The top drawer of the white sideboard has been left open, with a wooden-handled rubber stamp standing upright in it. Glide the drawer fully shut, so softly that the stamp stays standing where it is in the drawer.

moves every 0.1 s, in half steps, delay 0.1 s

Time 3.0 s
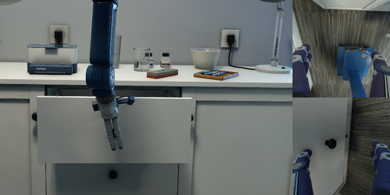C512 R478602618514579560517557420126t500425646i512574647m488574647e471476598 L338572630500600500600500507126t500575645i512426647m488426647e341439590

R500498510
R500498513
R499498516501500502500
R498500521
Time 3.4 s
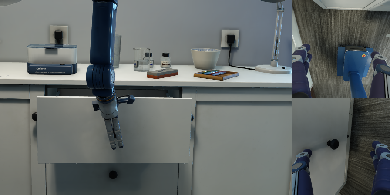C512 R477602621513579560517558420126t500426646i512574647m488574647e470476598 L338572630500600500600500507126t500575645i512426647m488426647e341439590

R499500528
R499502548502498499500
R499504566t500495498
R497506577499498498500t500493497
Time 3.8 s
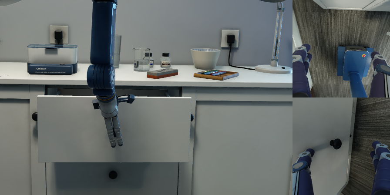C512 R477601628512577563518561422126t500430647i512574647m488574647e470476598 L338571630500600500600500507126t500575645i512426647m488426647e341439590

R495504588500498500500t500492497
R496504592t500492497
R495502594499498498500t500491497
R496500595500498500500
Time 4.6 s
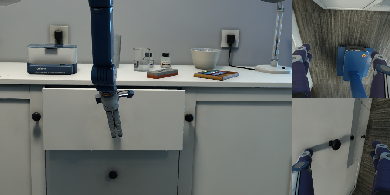C512 R474603663509574567519564426126t500427647i512574647m488574647e465481597 L338571630500600500600500507126t500575645i512426647m488426647e341439590

R497494567
R498494554t500490495
R500492540
R501492529
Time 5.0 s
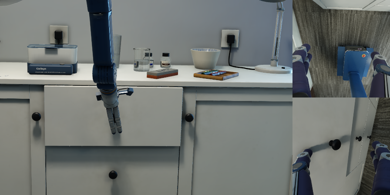C512 R474603673509574567519564426126t500426646i512574647m488574647e464486596 L338571630500600500600500507126t500575645i512426647m488426647e341439590

R502490523t500490495
R504492515496500498500
R504492512
R504492509t500488494
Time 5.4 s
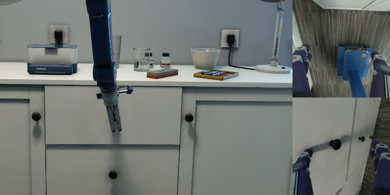C512 R473603677509574566519564426126t500427646i512574647m488574647e464487595 L338571630500600500600500507126t500575645i512426647m488426647e341439590

R504492509
R506490508t500488495
R506490508t500488495
Rt500474490
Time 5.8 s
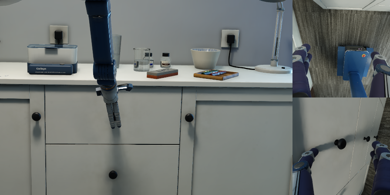C512 R472600681508572569519567428117t500440650i512574647m488574647e463489595 L338571629500600500600500507126t500575645i512426647m488426647e341439590

Rt500470488
R515516486488500497500t500465486
Rt500462484
Rt500457481
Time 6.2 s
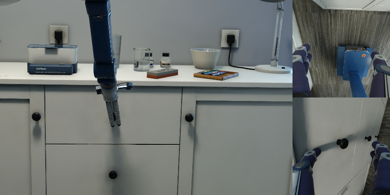C512 R472598682506571570519568429109t500448651i512574647m488574647e464489595 L338571629500600501600500507126t500575645i512426647m488426647e341439590

R516526478t500451479
R515526474t500450477
R516528461t500448476
R516528438488504494500t500447473
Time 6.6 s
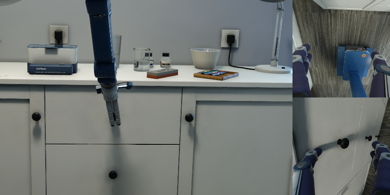C512 R472601680507572569519567428120t500437650i512574647m488574647e464488595 L338571630500600500600500507126t500575645i512426647m488426647e341439590

R513514420491504494500t500456473
R511504404t500478482
R513492406496502498500t500515511
R512494412496502498500t500527519 L502494493
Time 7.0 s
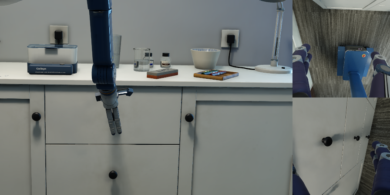C512 R474603662510574566519564425126t500398628i512574647m488574647e465480598 L338572630500600500600500507126t500575645i512426647m488426647e341439590

R507498435496502498500t500526518
R503500460t500515509
R501498482t500507503
R504496492t500503501
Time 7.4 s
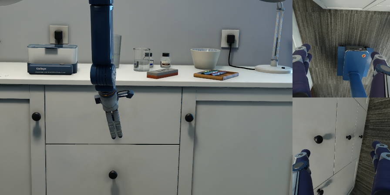C512 R475603653511576565519562424126t500424645i512574647m488574647e466478598 L338572631500600500600500507126t500575645i512426647m488426647e341439590

hold
hold
hold
hold
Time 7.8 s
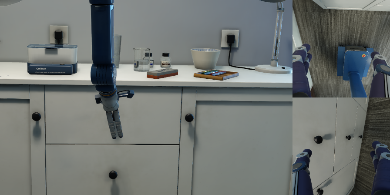C512 R475602653511576565519562424126t500425645i512574647m488574647e466478598 L338571630500600500600500507126t500575645i512426647m488426647e341439590

R499498498
R499498498
hold
hold
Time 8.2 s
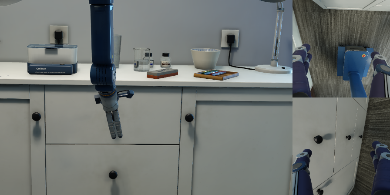C512 R475603653511576565519562424126t500425645i512574647m488574647e466478598 L338572630500600500600500507126t500575645i512426647m488426647e341439590

hold
hold
hold
hold
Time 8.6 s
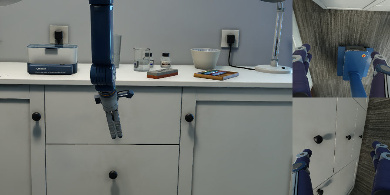C512 R475603654511576565519562424126t500425645i512574647m488574647e466478598 L338572631500600500600500507126t500575645i512426647m488426647e341439590

hold
hold
hold
hold
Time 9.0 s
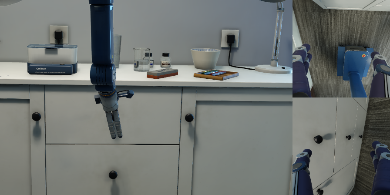C512 R475603654511576565519562424126t500425645i512574647m488574647e466478598 L338572630500600500600500507126t500575645i512426647m488426647e341439590

hold
hold
hold
hold
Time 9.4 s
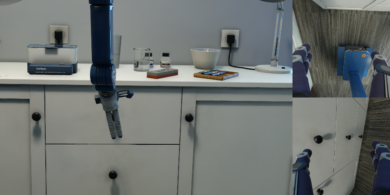C512 R475603654511576565519562424126t500425645i512574647m488574647e466478598 L338572630500600500600500507126t500575645i512426647m488426647e341439590

done
